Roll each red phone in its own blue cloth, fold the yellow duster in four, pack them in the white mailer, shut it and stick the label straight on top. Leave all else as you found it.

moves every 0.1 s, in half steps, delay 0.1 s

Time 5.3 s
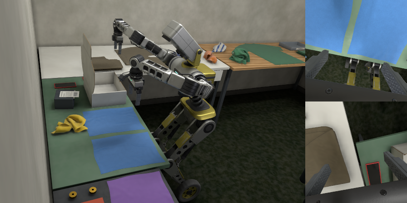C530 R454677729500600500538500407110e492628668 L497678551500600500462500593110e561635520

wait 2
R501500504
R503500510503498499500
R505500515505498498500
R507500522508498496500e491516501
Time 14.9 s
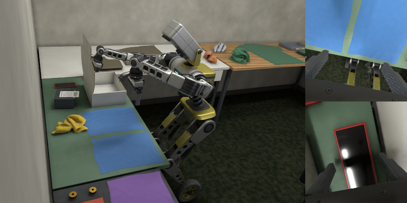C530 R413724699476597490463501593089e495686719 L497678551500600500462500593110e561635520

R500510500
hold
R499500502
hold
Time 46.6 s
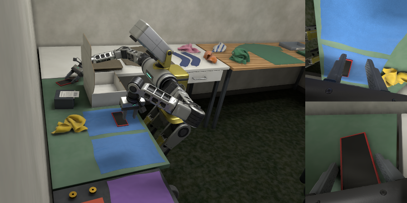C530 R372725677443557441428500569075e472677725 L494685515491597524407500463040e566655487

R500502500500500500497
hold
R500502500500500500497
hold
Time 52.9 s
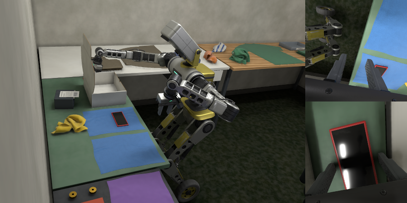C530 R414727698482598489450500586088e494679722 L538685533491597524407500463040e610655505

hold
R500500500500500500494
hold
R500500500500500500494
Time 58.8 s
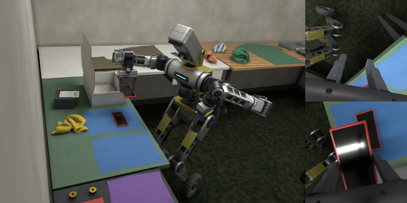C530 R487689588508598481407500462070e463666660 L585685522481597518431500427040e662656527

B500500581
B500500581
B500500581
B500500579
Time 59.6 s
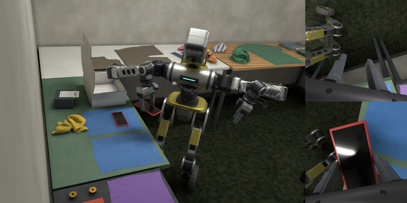C530 R520689547516598487435500424070e464666600 L637685534475597507473500404040e703656574

B500500556
B500500550
B500500543
L498500499 B500500534
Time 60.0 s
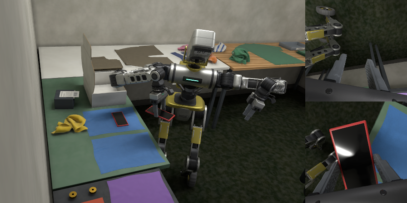C530 R536689537518598490450500414070e472666579 L654685544474597503490500401040e711656595

B500500526
R497500501 B500500518
B500500510
B503500503
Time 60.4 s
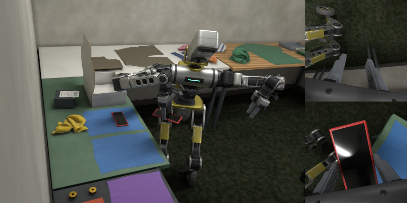C530 R544689533519598491457500410070e477666570 L661685550474597500498500400040e714656606

L499500497 B511500500
L499500497 B523500499
B536500500
B546500500
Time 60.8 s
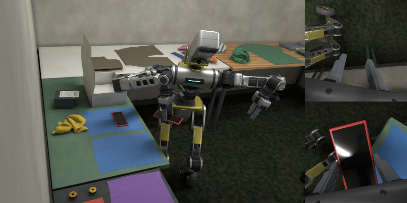C530 R544688528519598491457500409070e477666565 L661684546474597500499500400040e714655601

B554500500
B560500500
B563500500
B563500500
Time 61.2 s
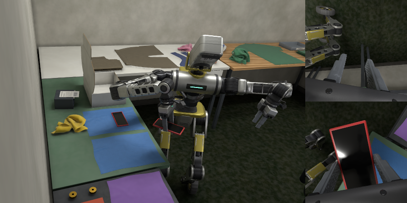C530 R544689505519598491457500410070e477666542 L661685523474597500499500400040e714655579

B561500500
B557500500
B551500500
B542500500
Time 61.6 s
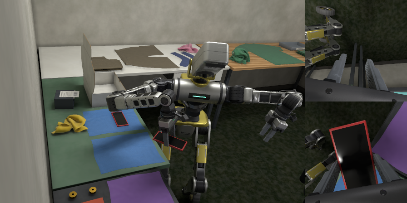C530 R544689478519598491457500409070e477666515 L661685496474597501499500400040e714655552

B532500500
B520500500
hold
B500500496
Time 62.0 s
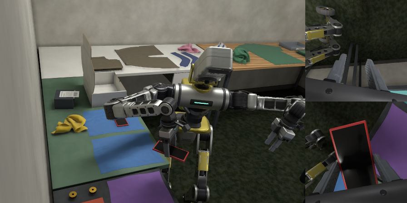C530 R544689463519598491457500409070e477666500 L660685481474597501499500400040e714655537

B499500488
B500500479
R498500499 B501500471
R497498501 L500500500 B501500463
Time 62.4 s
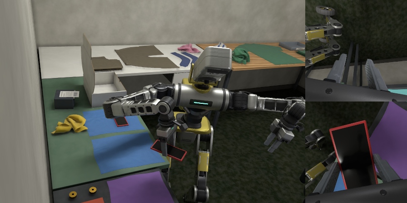C530 R541689465519598491454500411070e475666504 L658685479474597501496500400040e713655533

B500500455
L498500499 B500500448
B500500442
B500500436
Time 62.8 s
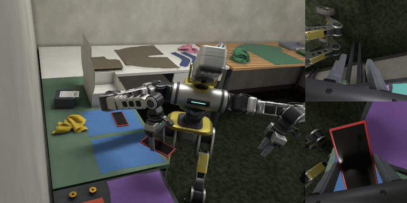C530 R528689472517598488443500418070e467666519 L646685470475597505482500402040e707655516

R499500502500502500500 B500500431
L500500500 B500500427
B500500423
B500500421
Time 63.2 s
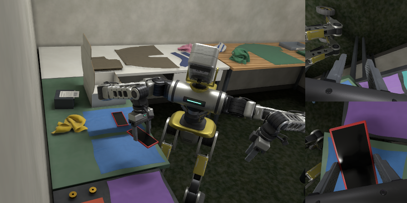C530 R510689486514598485427500432070e460666545 L625685460476597510462500407040e695655492

B500501419
R500498500 B500501418
L500500500 B500500419
B500499420
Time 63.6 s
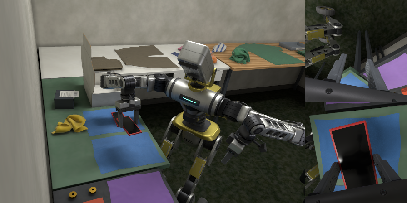C530 R493689507510598482412500452070e460666576 L598685453479597515441500419040e674655467

B500500422
B500500425
B500500429
B500500434
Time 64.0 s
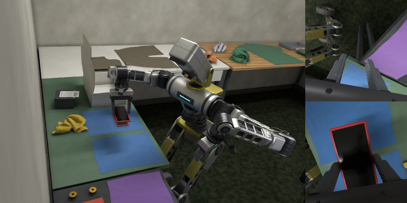C530 R482689531505598480403500474070e466666606 L571685453484597520423500436040e648655449

B500500439
B500500445
B500500452
B500500459
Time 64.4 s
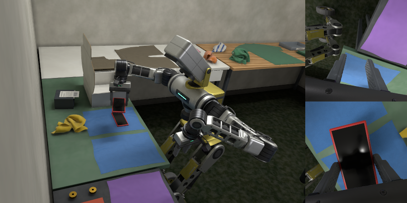C530 R478689551502598479400500493070e476666627 L551685458488597523413500451040e625655439

B500500467
R501500498 B500500475
L503500499 B500500483
R499498497500498500500 B500500492
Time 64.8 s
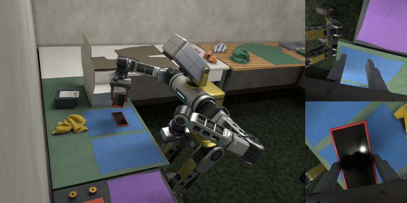C530 R477689562499598479400500503070e483666639 L540685462490597524408500461040e612655436

hold
hold
hold
hold
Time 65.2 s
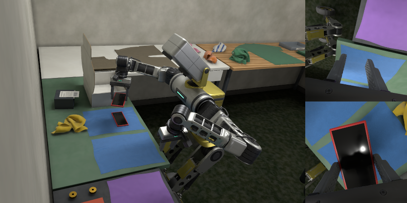C530 R477688563499598479400500504070e484666640 L539685463490597524408500462040e610655436

R500500500
Re501496503 L500502500e502496501
Re502492505 Le504490499
R500500500e502488505 Le506484500
Re504484508 Le506480500
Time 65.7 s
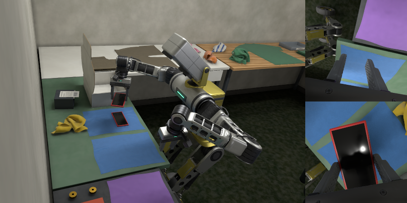C530 R477688563499598479400500504070e484665640 L538685463490597524408500462040e611654436

Re504482508 Le506478500
Re506478508 Le508474501
Re506478508 Le508474501
Re504480508 L500500500e506476500
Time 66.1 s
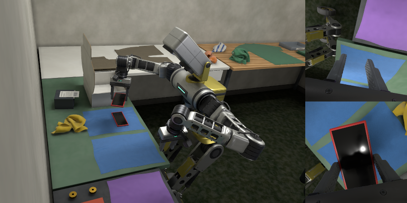C530 R477689563499598479400500504070e485661642 L538685463490597524408500462040e612649436

R500498500e502484505 Le504480501
Re503490503 L500498500e504486501
R500496500
hold
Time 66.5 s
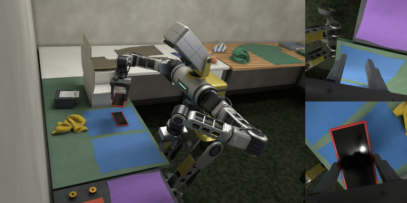C530 R477689563499598479400500504070e486657643 L538685463490597524408500462040e613645436

hold
hold
R505500491500498500500
R511504481500494500500
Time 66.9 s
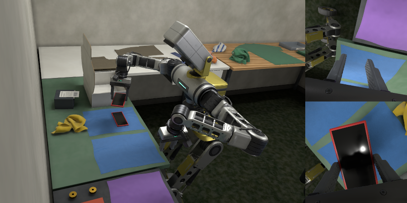C530 R477689563499598479400500504070e486657643 L538685463490597524408500462040e613645436

R519510464500490500500
R527514448500486500500
R535518432500482500500
R541522421500478500500
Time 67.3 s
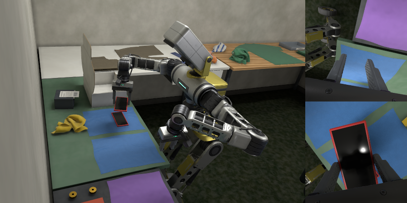C530 R481691554501598479400500495070e483659636 L538685463490597524408500462040e613645436

R544522418500476500500
R544522418498478499500
R544522418498478499500
R542524417500478500500
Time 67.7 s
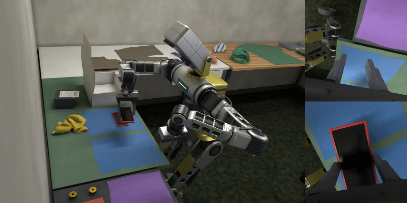C530 R491696536505598480402500478070e479661618 L538685463490597524408500462040e613645436

R540526423499480502500
R537532432497484501500
R529542442498488499500
R522550450500492500500
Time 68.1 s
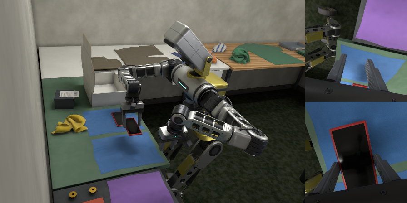C530 R499703520507598480407500464070e480664601 L538685463490597524408500462040e613645436

R519558458
R515560465
R513556471
R511548476
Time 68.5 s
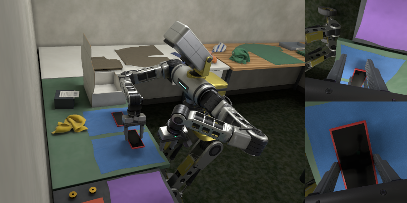C530 R503716511508598481407500462070e483670592 L538685463490597524408500462040e613645436

R509538482
R504530489
R502520494
R500512500
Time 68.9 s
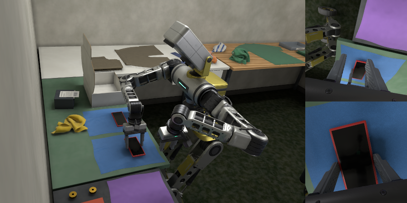C530 R504725507508598481407500462070e486674588 L538685463490597524408500462040e613645436

R499508502
hold
R500502500
hold
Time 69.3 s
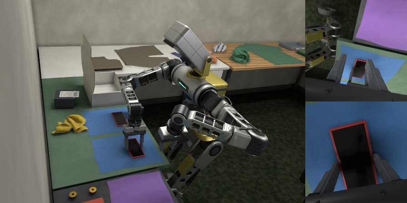C530 R504726507508598481407500462070e486675589 L538685463490597524408500462040e613645436

hold
hold
R500498500500500500514
hold
hold
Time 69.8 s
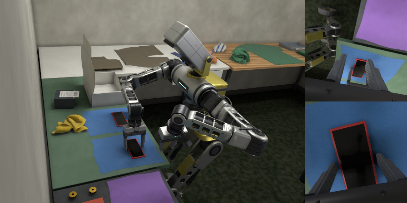C530 R504726507508598481407500462084e486675589 L538685463490597524408500462040e613645436

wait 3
R500496500 L500506506
R500490500 L499516515
R501480503 L499528527
R504474508500500500494 L497540539500500500497
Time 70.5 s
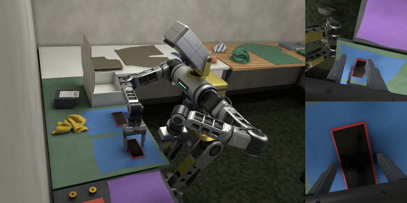C530 R504725507508598481407500462084e486675588 L538686464490597524408500462040e613645436

R508472524 L495552549498500499500
R518476540502500501494 L494560557496500499496
R527484561 L496564560494500498500
R535490576504500501494 L496566558494500498497
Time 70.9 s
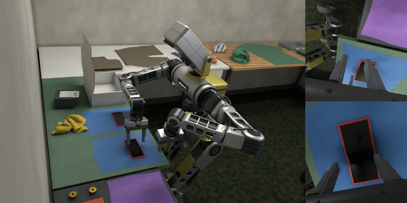C530 R507719512507598481407500462072e484672592 L537697475491597522408500462035e609644435

R536498583 L494566557494500498500
R536502579504500499494 L494564553494500498500
R530508564 L493556544e436490501
R521514548503500499494 L492548535497500501500e441496504
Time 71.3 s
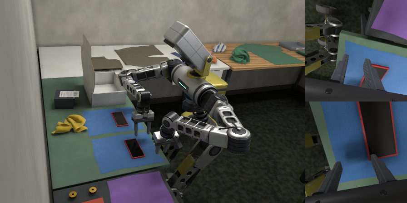C530 R514718529506598483407500462060e482673604 L536712487493598517408501462032e596643434

R513516530 L492538527
R508516518502500501494 L493530521
R505512510 L494520511500500500500
R502508505500500500494 L497512508
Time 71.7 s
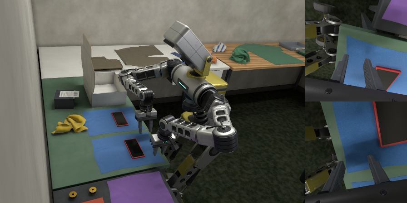C530 R518721537506598484407500462048e482675610 L535721494493598516408500462032e585643435

R501504503
R500502500500500500494
R500500500
R500500500500500500495
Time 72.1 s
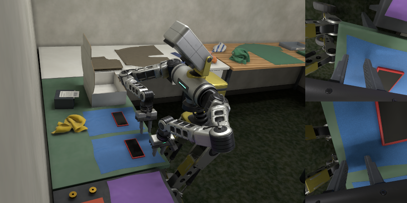C530 R518722537506598484407500463036e483675611 L534722495493598516408500462032e583644435

L500502500
R500504500 L498506499
R498510499 L496510499
R498516499 L496516499
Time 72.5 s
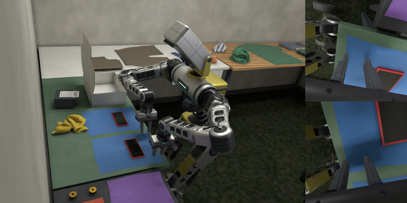C530 R518723537506598484407500462031e483675611 L534723495493598516408500462032e583644435

R498518499 L496518499
R498514499 L496514499
R498510499 L498510499
R500506500 L500506500
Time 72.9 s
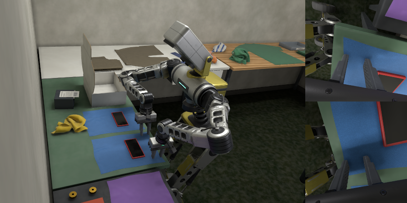C530 R517726537506598484407500462031e483677611 L533726494493598516408500462032e581645435

R500504500
L500502500500500500497
hold
hold
